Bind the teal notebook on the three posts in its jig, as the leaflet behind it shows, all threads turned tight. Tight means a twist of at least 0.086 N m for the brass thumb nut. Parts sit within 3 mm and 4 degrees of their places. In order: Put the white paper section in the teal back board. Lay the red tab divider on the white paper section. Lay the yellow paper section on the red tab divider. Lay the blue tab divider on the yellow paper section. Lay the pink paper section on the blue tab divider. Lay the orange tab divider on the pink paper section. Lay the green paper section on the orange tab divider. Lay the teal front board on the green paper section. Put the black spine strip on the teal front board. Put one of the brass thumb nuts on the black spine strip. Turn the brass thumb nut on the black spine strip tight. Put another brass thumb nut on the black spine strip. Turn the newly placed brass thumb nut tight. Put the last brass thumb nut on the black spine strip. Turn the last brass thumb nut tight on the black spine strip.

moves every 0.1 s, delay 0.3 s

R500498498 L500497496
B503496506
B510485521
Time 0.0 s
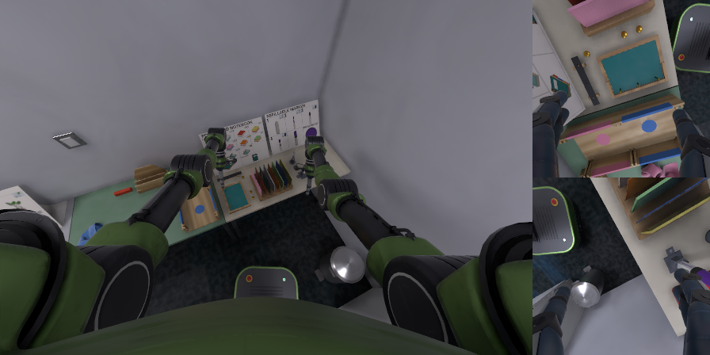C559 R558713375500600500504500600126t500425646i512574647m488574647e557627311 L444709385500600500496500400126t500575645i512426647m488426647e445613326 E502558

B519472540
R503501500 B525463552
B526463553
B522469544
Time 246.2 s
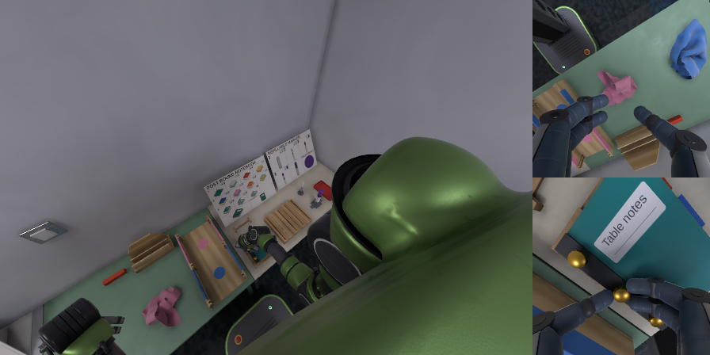C550 R478753333501600500599499511016t500482629i512515630m488516631e539659271 L376682252500600500400500495032t500525645i512476647m488476647e456658202 E461550

R501498499499418500500
R501498499499418499500i500501500
R501499499499418499500
R501498500499418499500
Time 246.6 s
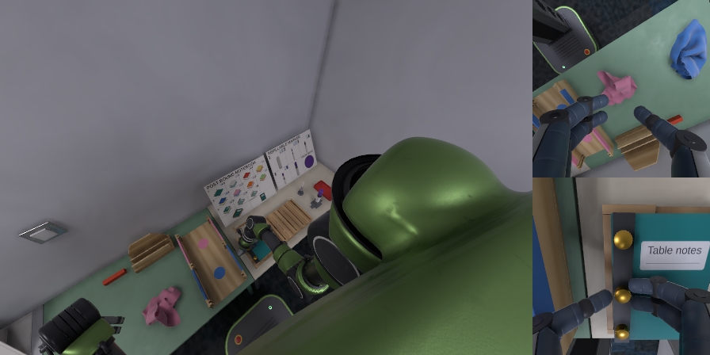C550 R477752333500600501555499583019t500481629i512517631m488518631e531658283 L377682252500600500400500495032t500525645i512476647m488476647e456658201 E461550

R502499499499418498500
R502499499500418498500
R502499500500418498500
R501499500500418499500
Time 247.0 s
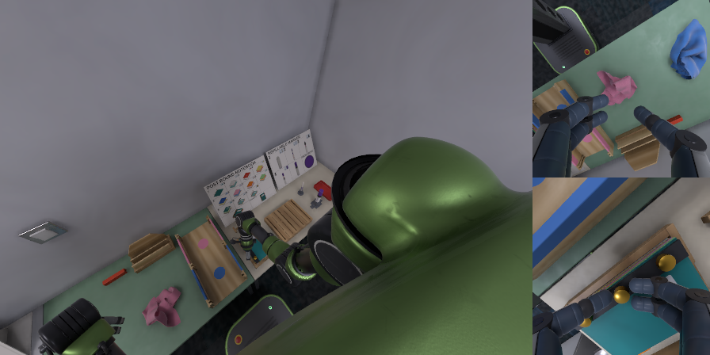C550 R478752332499600501470499595019t500481629i512517631m488518631e523656291 L377682251500600500400500495032t500525645i512476647m488476647e456658201 E461550

R501498500500418499500
R501499500501418499500
R501499500501418499500
R501499500501418499500
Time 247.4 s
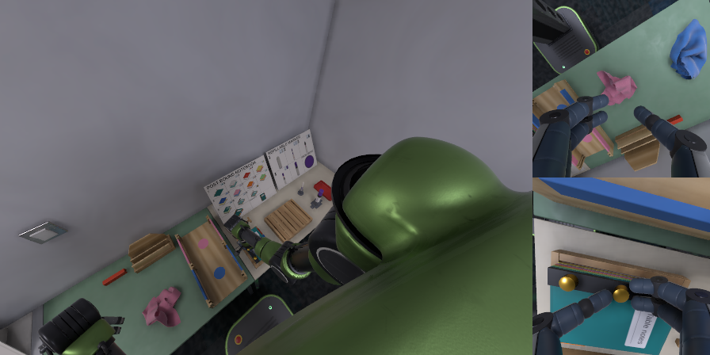C550 R478752333499600500407499536019t500481629i512517631m488518631e520656289 L377682251500600500400500495032t500525645i512476647m488476647e457658201 E461550

R501499500501418499500
R501499500501418500500
R501499499501418500500
R501499499501418501500
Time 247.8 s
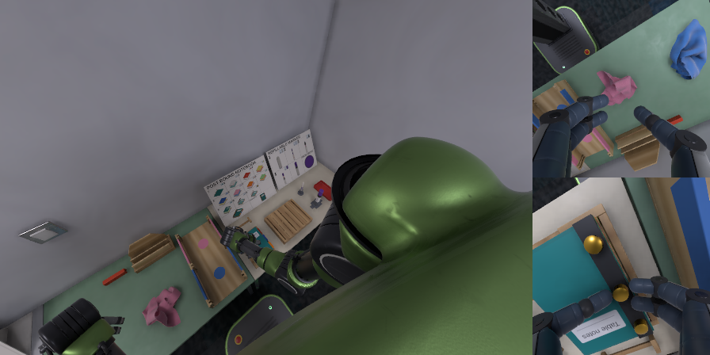C550 R478752333500600499413499450019t500481629i512517631m488518631e527658282 L377682251500600500400500495032t500525645i512476647m488476647e456658202 E461550

R500499499501420501500t500505500i500495500m500494499
R500499500501428502500
R500499500501437502500t500505500i500495500
R499500500501446502500t500499500i500495500m500495500
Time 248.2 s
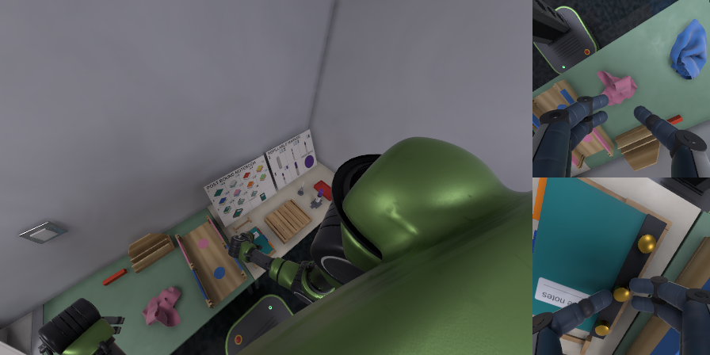C550 R478752333501600498484498401017t500482629i512517631m488517631e539659273 L377682252500600500400500495032t500525645i512476647m488476647e456658202 E461550

R499500500502462502500i500495500m500495500
Ri500495500m500501500
R499499501501491502500t500504499i500499499m500501500
Rt500507497i500498498m500499499
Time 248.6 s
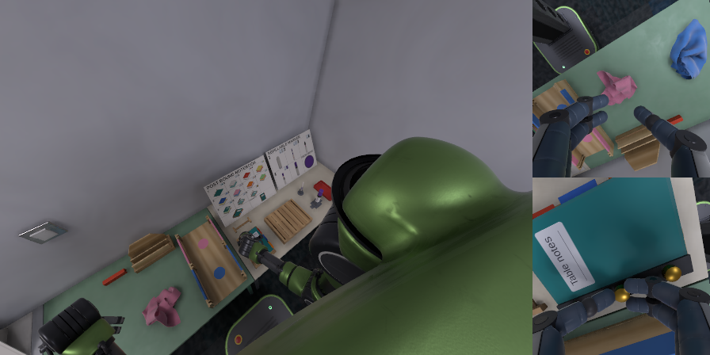C550 R478752333502600499545498411011t500483630i512511631m488511631e544658268 L376682252500600500400500495032t500525645i512476647m488476647e456658202 E461550

Ri500497497m500497498
Rt500503499i500497498m500498499
Rt500503499
R501500499500507500500i500496497
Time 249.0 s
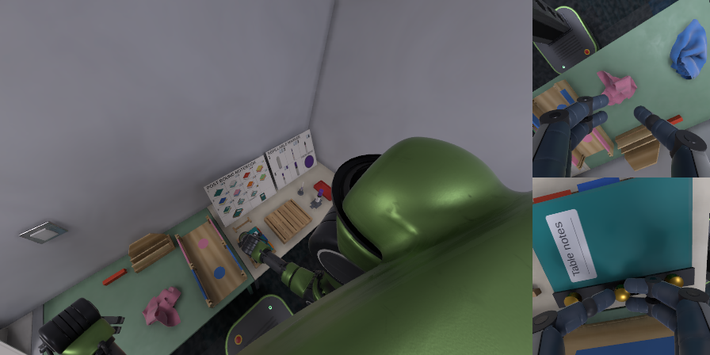C550 R477752333500600500552500415009t500486629i512512631m488511630e545658268 L376682252500600500400500495032t500525645i512476647m488476647e456658202 E461550

R501500499500522500500t500503498
R501500499500536500500m500497498
R501500499500549500500t500504498i500496498
R501499500501561500500t500505498i500495498m500497499
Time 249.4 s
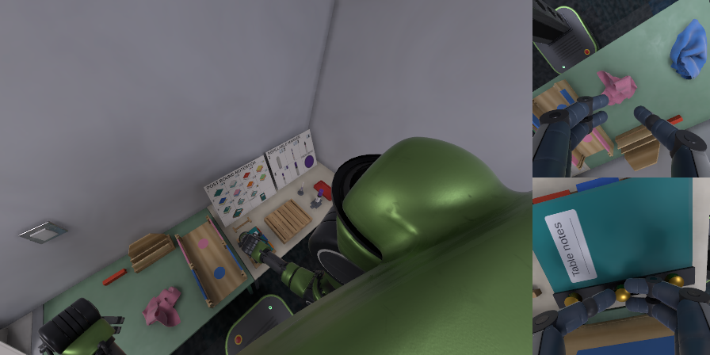C550 R477752333500600499547499412009t500485629i512512631m488511630e545658268 L376682252500600500400500495032t500525645i512476647m488476647e456658202 E461550

R501499500501571500500
R501499500501578499500
R501499500501581499500t500505497
R501499500500582499500
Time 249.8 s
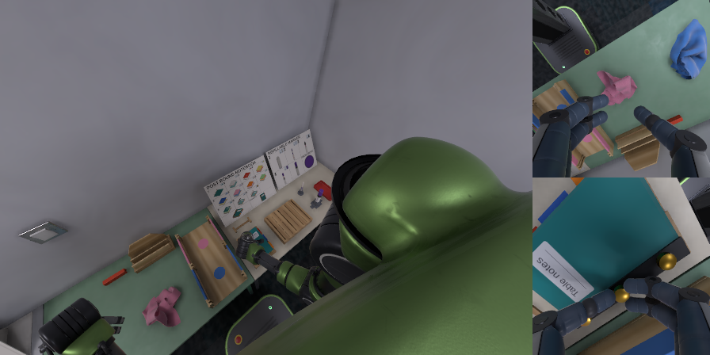C550 R477752333500600499489499401009t500485629i512511631m488511630e540659273 L376682252500600500400500495032t500525645i512476647m488476647e456658202 E461550

R501500499500583499500
R501500499499583499500
R501499499499582499500
R501499499499582499500
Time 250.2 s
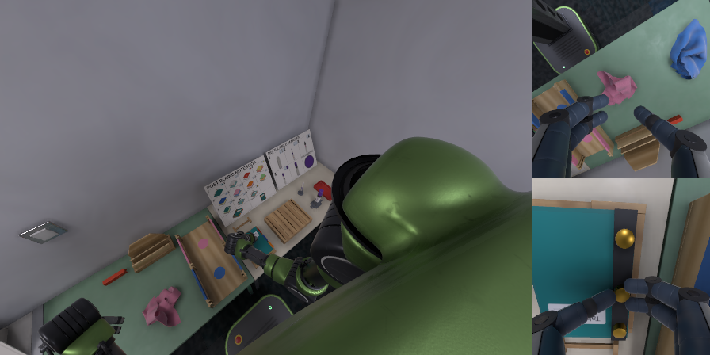C550 R478752333498600500416499445009t500485629i512511631m488511630e528658281 L377682252500600500400500495032t500525645i512476647m488476647e456658202 E461550

R501499498498582499500
R501499498498582499500
R501499498498582500500
R500499499498582500500
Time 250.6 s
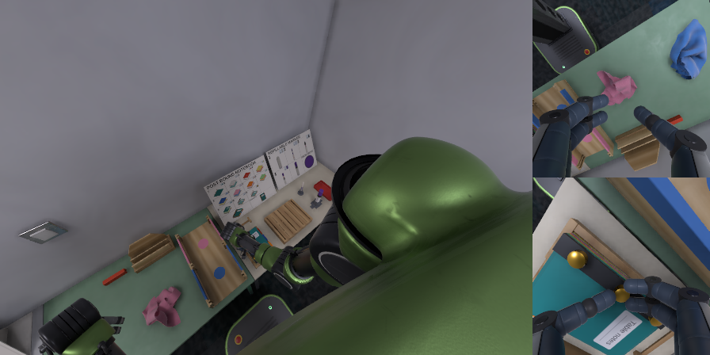C550 R478752333499600502405498531009t500485629i512511631m488511630e521656288 L377682252500600500400500495032t500525645i512476647m488476647e456658202 E461550

R500499499498582500500
R500499499499582500500
R500499499499582500500
R500499499499582501500
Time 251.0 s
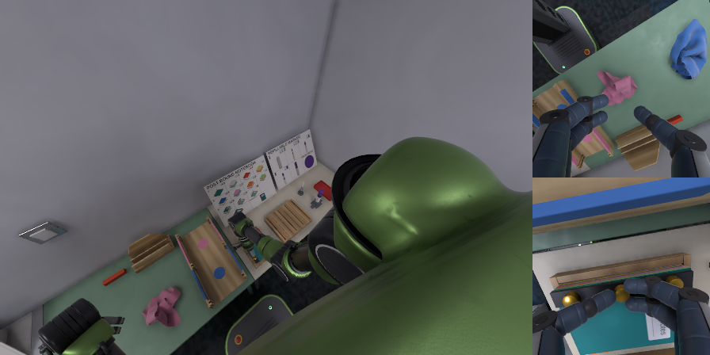C550 R478752333500600501464499593009t500485629i512511631m488511630e522656291 L377682251500600500400500495032t500525645i512476647m488476647e456658201 E461550

R500499499499582501500
R500499499499582501500
R500499499499582501500t500504499i500495497m500496498
R500499499500582501500
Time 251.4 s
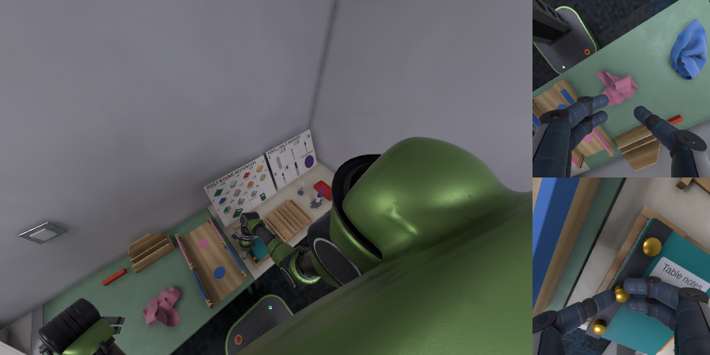C550 R477752333501600501550499586009t500485629i512511631m488511630e530658284 L377682251500600500400500495032t500525645i512476647m488476647e456658201 E461550

R500499500500579501500
R500499500501570501500
R501499500501561501500
R501499499501550501500t500504498i500496497m500497498
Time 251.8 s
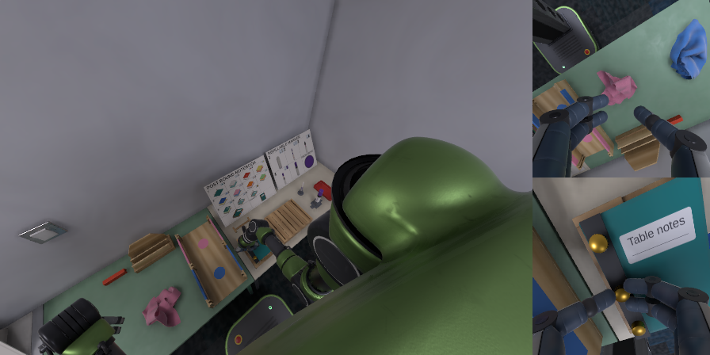C550 R477752333501600499599499515009t500485630i512511631m488511630e539659272 L377682252500600500400500495032t500525645i512476647m488476647e456658202 E461550

R500499499501523501500t500501499i500498499m500499499
R500499499501493501500t500499500i500501500m500501500
R500499499501468501500t500498500i500502500m500502500
R500499499500450500500t500497500i500503500m500504500
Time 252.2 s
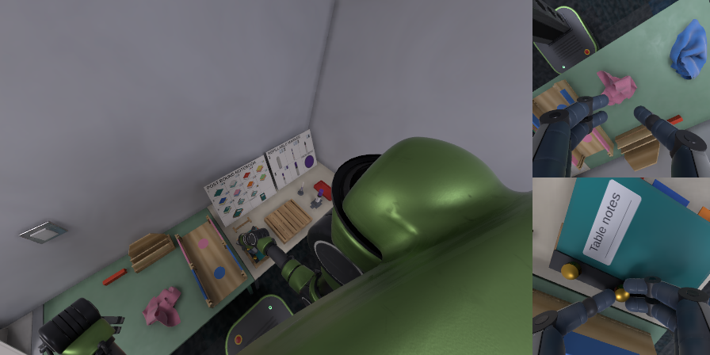C550 R478752333501600499591499458009t500485630i512512631m488511630e543658267 L377682252500600500400500495032t500525645i512476647m488476647e456658202 E461550

R500500499500436500500t500496500i500504500m500504500
R499499499500426501500
R499498499500420501500t500499500i500503500m500503500
R500497499499418501500t500501500
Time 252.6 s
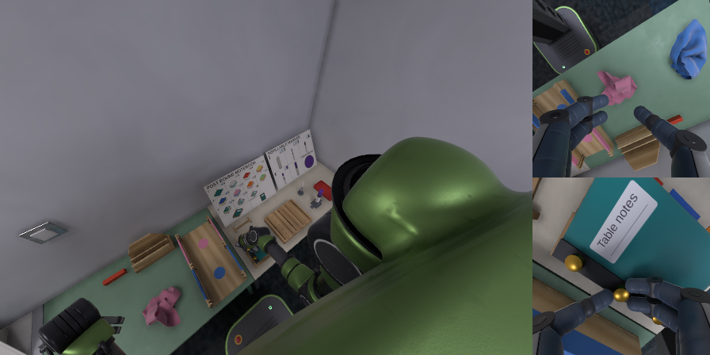C550 R478753333501600500600499500016t500482630i512514631m488515630e540658270 L376682252500600500400500495032t500525645i512476647m488476647e456658202 E461550

R501498499499418500500
R501498499498418499500
R501499499499418499500
R502499499499418499500
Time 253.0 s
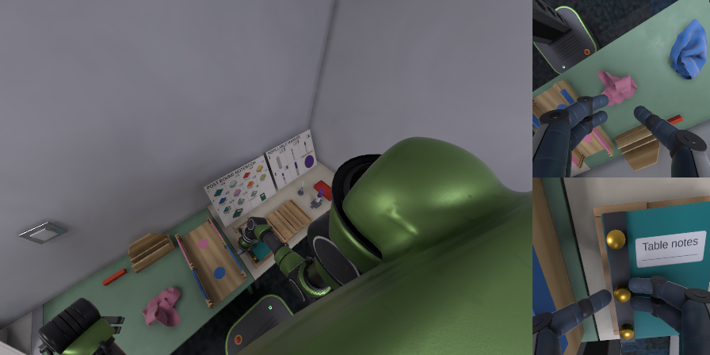C550 R477752333500600502564499577019t500481630i512517631m488517631e533658281 L377682252500600500400500495032t500525645i512476647m488476647e456658201 E461550

R502499498499418498500
R502498499499418498500
R502498499500418498500
R502499499500418498500
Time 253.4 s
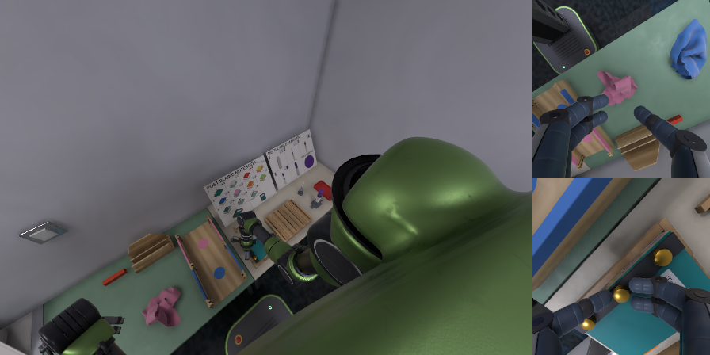C550 R478752333499600501481499598019t500481630i512517631m488517631e524657290 L377682251500600500400500495032t500525645i512476647m488476647e456658201 E461550

R501499499500418498500
R501499500500418499500
R501499500501418499500
R501499500501418499500
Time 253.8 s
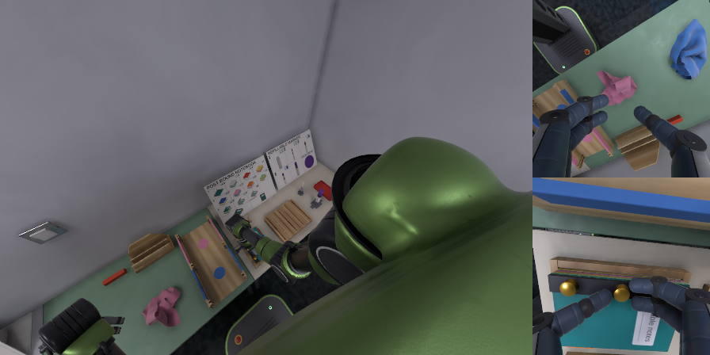C550 R478752333499600500412499547019t500481630i512517631m488517631e520656290 L377682251500600500400500495032t500525645i512476647m488476647e457658201 E461550

R501499499501418499500
R501499500501418499500
R501499500501418500500
R501499500501418501500
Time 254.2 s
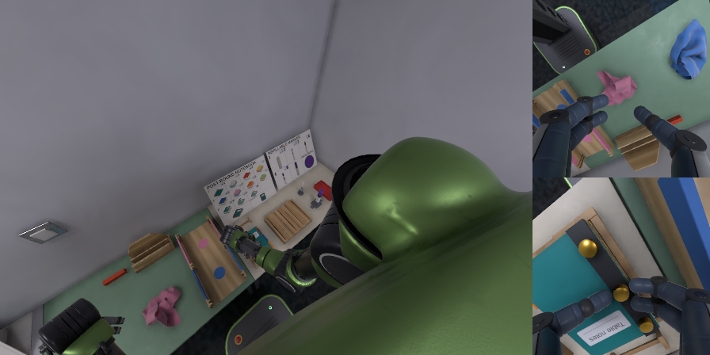C550 R478752333499600499408499461019t500481630i512517631m488517631e526658283 L377682251500600500400500495032t500525645i512476647m488476647e457658201 E461550

R501499499501418501500t500501500i500499500m500499500
R501499499501423501500t500505500i500494500m500495500
R500500499501433501500t500505500
R500500500501441502500t500505500i500494500m500495500
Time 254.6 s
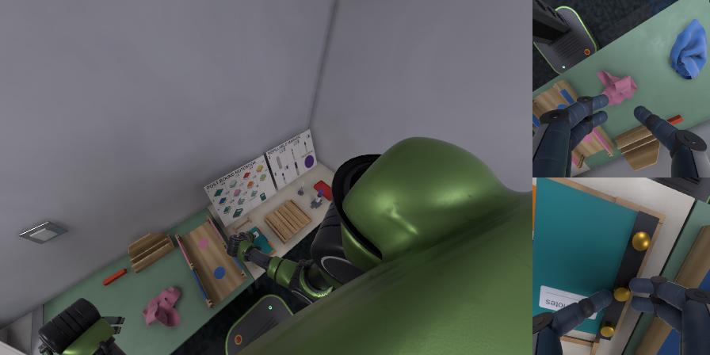C550 R478752333501600498473499404019t500482630i512517631m488517631e538659274 L377682252500600500400500495032t500525645i512476647m488476647e456658202 E461550

R499500500501454502500t500500499i500494499m500495500
R500500500501470503500t500499499i500494499m500495500
Rt500502499i500499500m500499500
R499499500501495502500t500506498i500499499m500499499
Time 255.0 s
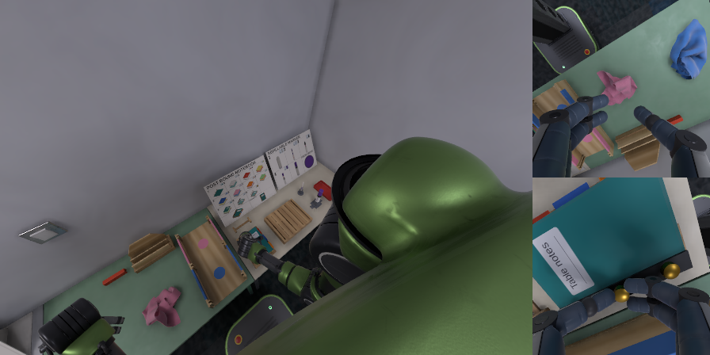C550 R477752333502600499541498409010t500485630i512511631m488512631e544658269 L376682252500600500400500495032t500525645i512476647m488476647e456658202 E461550

Rt500508497i500498498m500498498
Ri500496497m500497497
R500500499500502500500i500495497m500495497
R501500498500514500500
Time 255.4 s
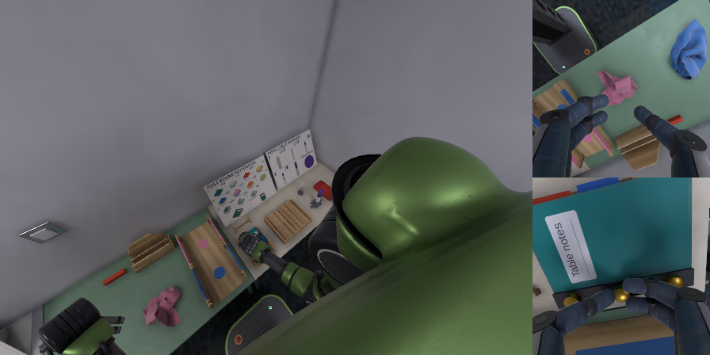C550 R477752333500600500552500415009t500486630i512511631m488512631e545658268 L376682252500600500400500495032t500525645i512476647m488476647e456658202 E461550

R501500498500529500500
R501500499500542500500
R501500499500555500500
R501500499500567500500
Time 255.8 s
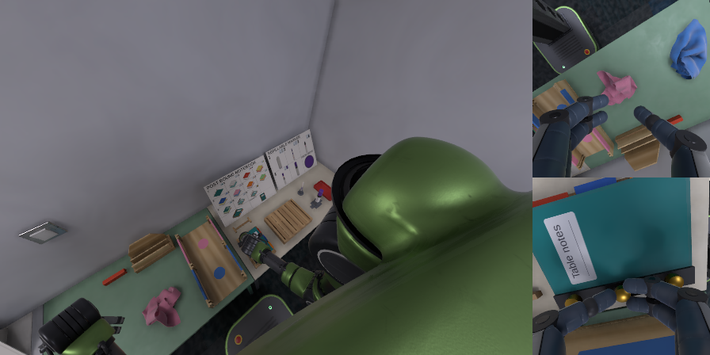C550 R477752333500600500543500410008t500486630i512511631m488512631e545658268 L376682252500600500400500495032t500525645i512476647m488476647e456658202 E461550

R501500500501576500500
R501500500501581499500
R501499500501583499500
R501499500501583498500
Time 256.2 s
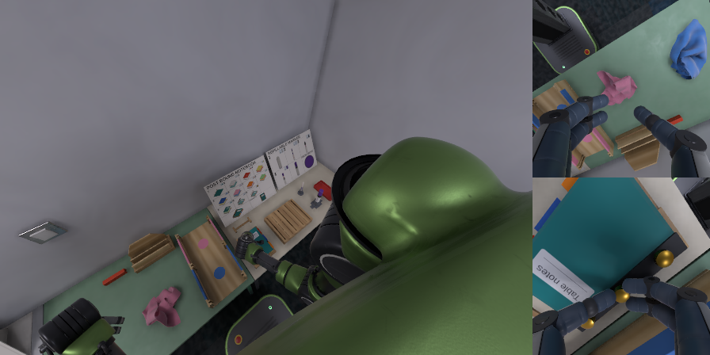C550 R478752333499600498479498402008t500486630i512510631m488512631e539659273 L377682252500600500400500495032t500525645i512476647m488476647e456658202 E461550

R501499499500583498500
R501499499500583498500
R501499499499583499500
R501499499499582499500
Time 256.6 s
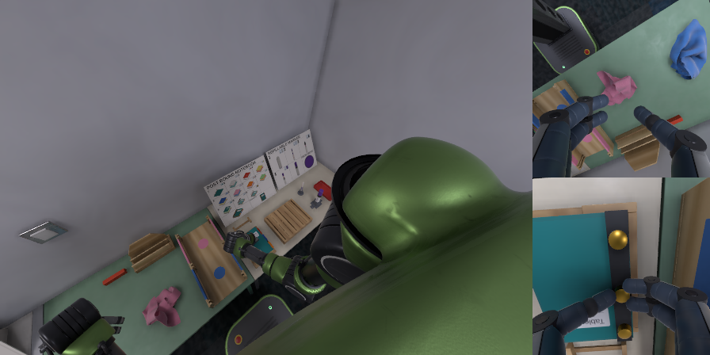C550 R478752333499600500411499455008t500486629i512510631m488512631e527658282 L377682252500600500400500495032t500525645i512476647m488476647e456658202 E461550

R501499499499582499500
R501499499499582499500
R501499499498583499500
R501499499498583500500
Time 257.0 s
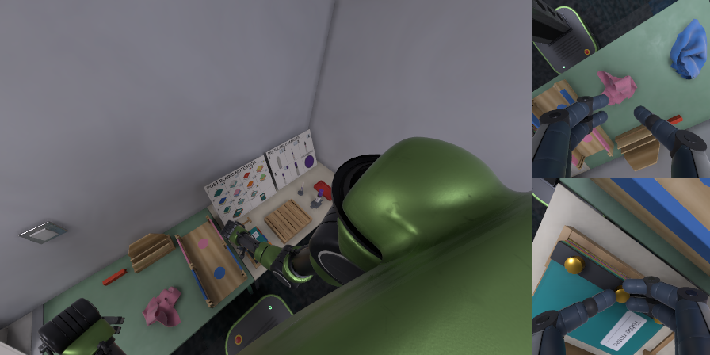C550 R478752333499600501409499541008t500486629i512510631m488512631e520656289 L377682251500600500400500495032t500525645i512476647m488476647e456658201 E461550

R501499499498583500500
R501499499499582500500
R501499499499582501500
R501499499499582501500
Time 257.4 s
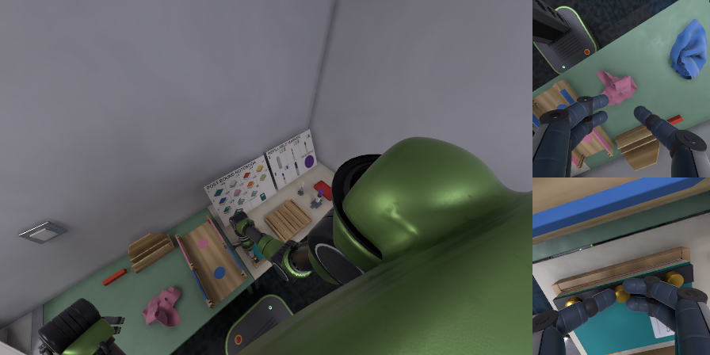C550 R478752333500600501475499597008t500486629i512510631m488512631e523656291 L377682251500600500400500495032t500525645i512476647m488476647e457658201 E461550

R501499499499583501500
R501499499499583501500
R501499499500583501500
R501499499500582501500
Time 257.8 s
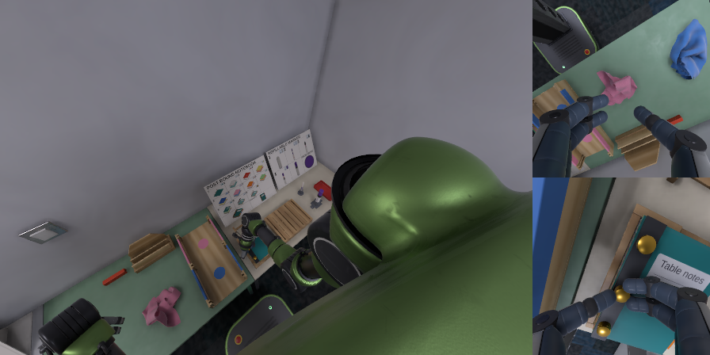C550 R477752333501600501559499581008t500486629i512510631m488512631e531658283 L377682251500600500400500495032t500525645i512476647m488476647e456658201 E461550

R500499499501576501500
R500499499501566502500t500505498m500494496
R500499499501558502500
R500499499501539502500t500503499i500497498m500497498
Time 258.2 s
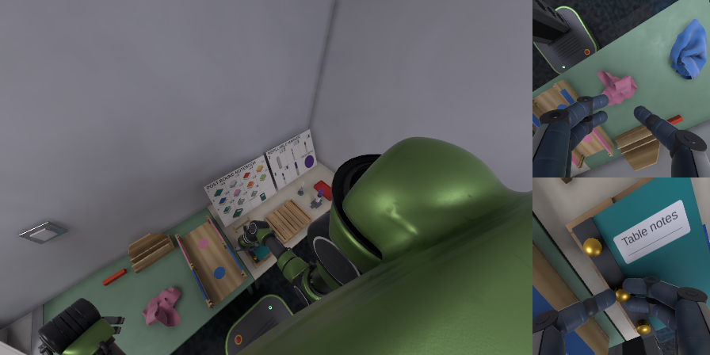C550 R478752333502600499600498506008t500486629i512510631m488512631e539659271 L377682252500600500400500495032t500525645i512476647m488476647e456658202 E461550

R500499499501508501500t500501500i500499500m500499500
R500499499501480501500t500499500i500501500m500502500
R500499499501459501500t500497500i500503500m500503500
R500500499501442501500t500496500i500504500m500505500
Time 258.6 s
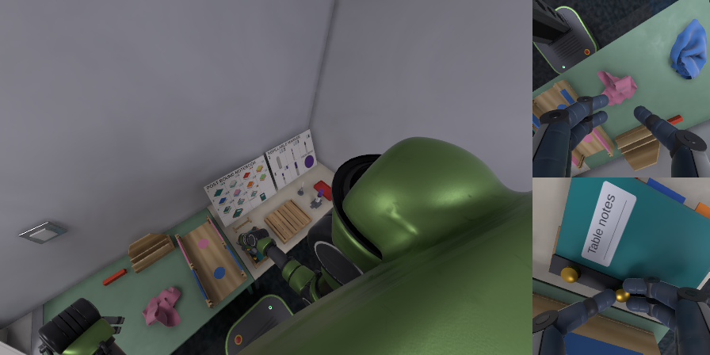C550 R477752333501600499591499459009t500486630i512511631m488512631e543658267 L376682252500600500400500495032t500525645i512476647m488476647e456658202 E461550

R499499499500430501500t500496499i500504500
R499498499500423501500
R499497500500419501500t500500499i500504500
R500498500499418500500t500501500i500503499
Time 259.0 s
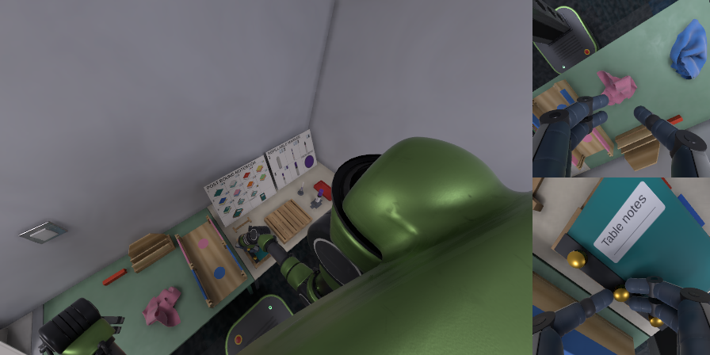C550 R478753333501600500599499511017t500481630i512514631m488516631e539659271 L376682252500600500400500495032t500525645i512476647m488476647e456658202 E461550

R501498499499418500500i500502499
R501498499499418499500
R502498499499418499500
R502499499499418498500
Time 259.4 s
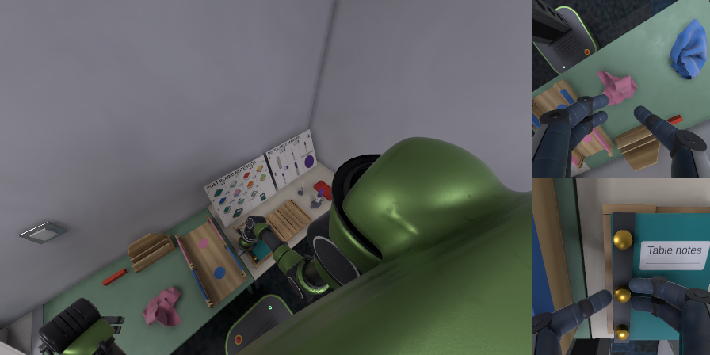C550 R477752333500600501555499583019t500481629i512518631m488517631e531658283 L377682252500600500400500495032t500525645i512476647m488476647e456658201 E461550

R502499499499418498500
R502499499500418498500
R501499500500418499500
R501499500500418499500
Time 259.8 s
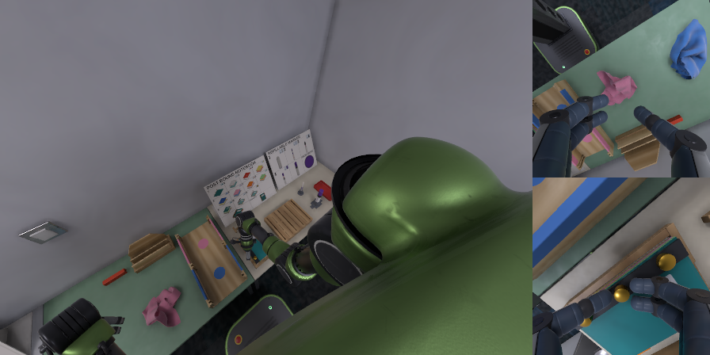C550 R478752332499600501470499595019t500481629i512518630m488517631e523656291 L377682251500600500400500495032t500525645i512476647m488476647e456658201 E461550

R501499500500418499500
R501499500501418499500
R501499500501418499500
R501499500501418499500
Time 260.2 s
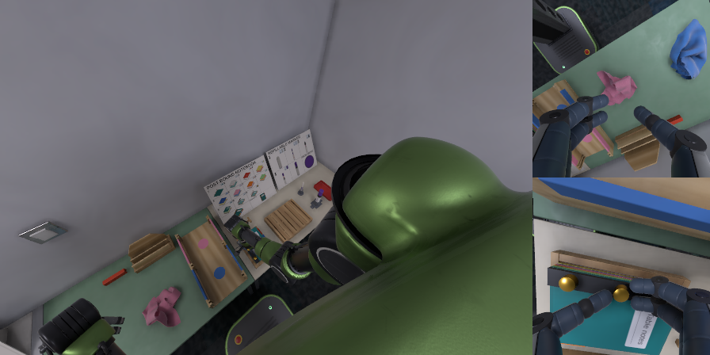C550 R478752333499600500407499536019t500481629i512518630m488517631e520656289 L377682251500600500400500495032t500525645i512476647m488476647e457658201 E461550

R501499500501418499500
R501499500501418500500
R501499500501418500500
R501499500501418501500
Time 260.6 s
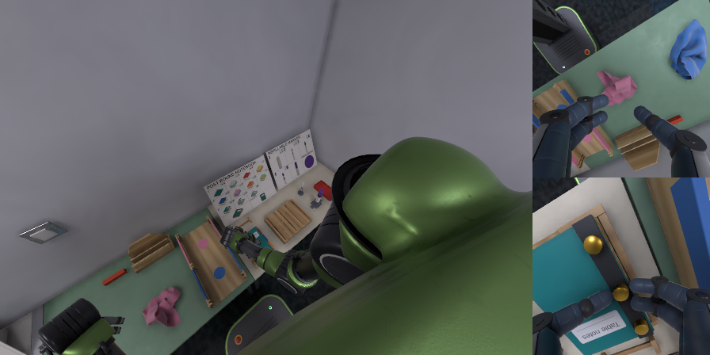C550 R478752333500600499413499451019t500481629i512518630m488517631e527658282 L377682251500600500400500495032t500525645i512476647m488476647e456658202 E461550

R500499499501420501500t500505500i500495500m500494499
R500499499502428502500
R500499500502437502500t500505500i500495500
R500500500501446502500t500499500i500495500m500495500
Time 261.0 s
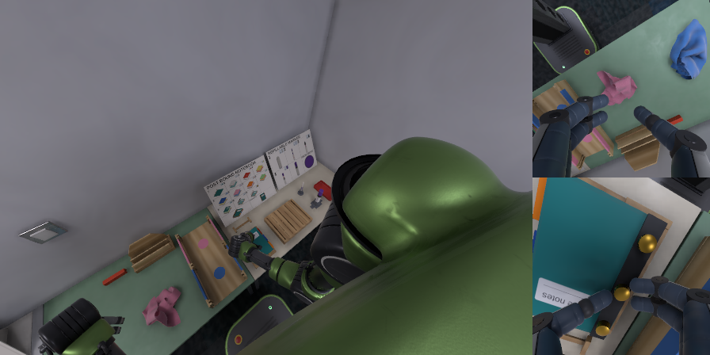C550 R478752333501600498484498401017t500482629i512517630m488516631e539659274 L377682252500600500400500495032t500525645i512476647m488476647e456658202 E461550

R499500500501462502500i500495500m500495500
R500500500501478502500i500495500m500501500
Rt500503499i500499499m500500499
Rt500505498i500498498m500499499
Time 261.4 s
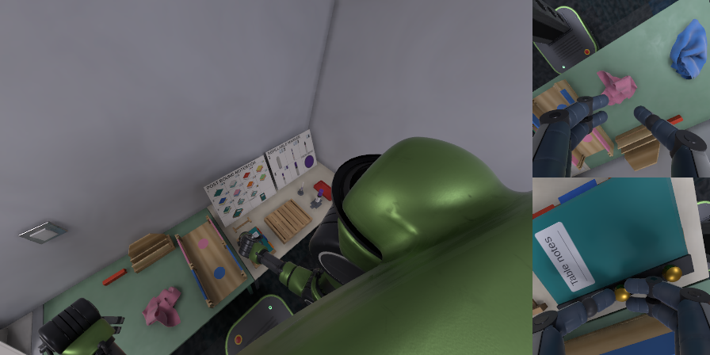C550 R478752333502600499545498411010t500484630i512512631m488511631e544658269 L376682252500600500400500495032t500525645i512476647m488476647e456658202 E461550

Rt500507496i500497497m500496498
Rt500504498i500497498m500497499
Ri500496498m500496499
R500500499500507501500t500504498m500496498
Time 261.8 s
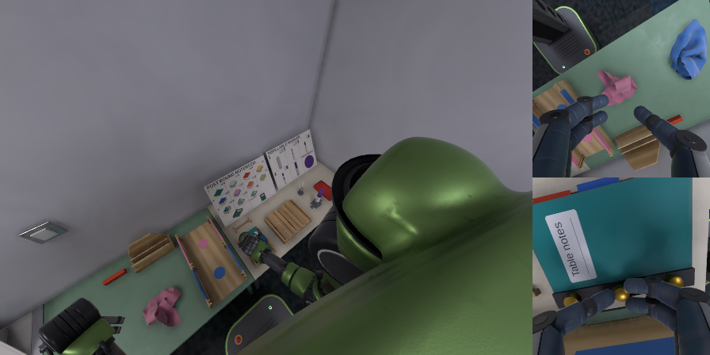C550 R477752333501600500552500415009t500485629i512512631m488511630e545658268 L376682252500600500400500495032t500525645i512476647m488476647e456658202 E461550

R500500499500522500500i500495497
R501500499500536500500t500503499i500496498m500497499
R501500500500549500500m500497499
R501500500500561500500t500504498m500496498
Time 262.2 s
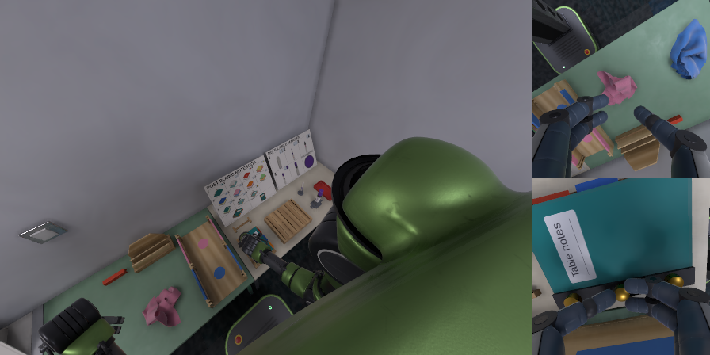C550 R477752333500600500547500412009t500486629i512512631m488511630e545658268 L376682252500600500400500495032t500525645i512476647m488476647e456658202 E461550

R501500500501572500500t500505498i500496498
R501500500501578499500
R501499500501582499500
R501499500501582499500
